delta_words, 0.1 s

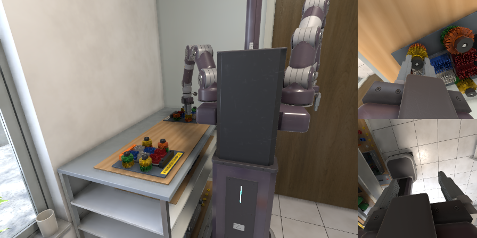R 674 303 1003, 0 100 0, 93 0 -38, 94. L 48 408 1384, 0 100 0, -51 0 86, 28. Base. Camera 494, -2 31 95, 100 5 0

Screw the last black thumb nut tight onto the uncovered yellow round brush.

R right 0 L right 0 cw 21 close 28 B500500500
